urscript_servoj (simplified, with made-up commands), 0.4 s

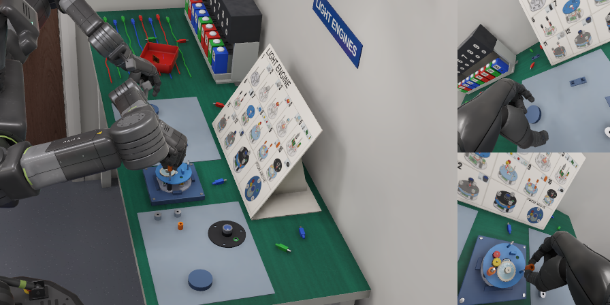R joints 126 20 -108 117 75 -89 120, 466 -58 97, 1 -1 -100, 91 -41 1, 2, tips 15 33 124, 16 56 125, 6 45 63, -10 43 56, -22 42 51. L joints 131 60 -112 133 68 -85 93, 444 246 111, 0 0 -100, -94 -34 0, 40, tips 15 -9 124, 15 -84 125, 7 -44 75, -9 -40 66, -21 -39 59. Torso joints 179. Base. Camera 163 -1469 1246, 24 76 -60, 97 -25 8
right: servoj([2.1978, 0.3530, -1.8918, 2.0487, 1.3076, -1.5593, 2.0919])
right: rq_move(249)
right: set_thumb([0.015, 0.033, 0.124])
right: set_index([0.016, 0.056, 0.125])
right: set_middle([0.006, 0.045, 0.063])
right: set_ring([-0.010, 0.043, 0.056])
right: set_little([-0.022, 0.042, 0.051])
left: servoj([2.2836, 1.0511, -1.9485, 2.3272, 1.1839, -1.4849, 1.6274])
left: rq_move(149)
left: set_thumb([0.015, -0.009, 0.124])
left: set_index([0.015, -0.084, 0.125])
left: set_middle([0.007, -0.044, 0.075])
left: set_ring([-0.009, -0.040, 0.066])
left: set_little([-0.021, -0.039, 0.059])
set_torso([0.179])
set_base([0.000, 0.000, 0.0000])

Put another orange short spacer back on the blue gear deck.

right: servoj([2.1796, 0.3505, -1.9045, 2.0539, 1.2849, -1.5539, 2.1072])
right: rq_move(254)
right: set_thumb([0.017, 0.041, 0.122])
right: set_index([0.017, 0.049, 0.122])
right: set_ring([-0.010, 0.044, 0.056])
right: set_little([-0.021, 0.041, 0.052])
left: rq_move(151)
left: set_index([0.015, -0.085, 0.125])
left: set_ring([-0.010, -0.040, 0.066])
set_base([0.000, 0.000, 0.0001])
